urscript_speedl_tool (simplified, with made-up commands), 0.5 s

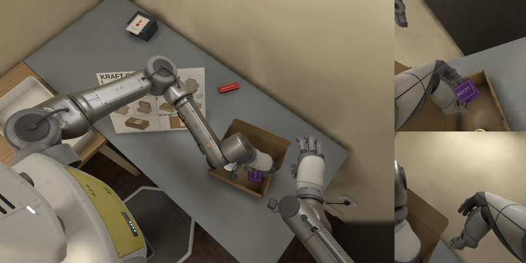R 298 704 191, 16 82 55, 22 -58 79, 69, tips 12 8 134, 25 93 136, 6 94 135, -11 94 131. L 216 911 179, 0 100 0, -98 0 18, 47, tips 13 -17 134, 25 -80 135, 7 -80 136, -11 -80 131. Base. Camera 1026, -1 93 35, 100 2 0

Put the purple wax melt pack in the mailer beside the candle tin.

right: speedl(in_tool([0.000, 0.000, 0.000, 0.00, 0.00, 0.00]), a=5)
right: rq_move(86)
right: set_thumb([0.000, 0.000, 0.000])
right: set_index([0.000, 0.000, 0.000])
right: set_middle([0.000, 0.000, 0.000])
right: set_ring([0.000, 0.000, 0.000])
left: speedl(in_tool([0.005, 0.003, 0.124, 0.00, 0.00, 0.00]), a=5)
left: rq_move(176)
left: set_thumb([0.000, 0.000, 0.000])
left: set_index([0.000, 0.000, 0.000])
left: set_middle([0.000, 0.000, 0.000])
left: set_ring([0.000, 0.000, 0.000])
set_base([0.000, 0.000, 0.000])
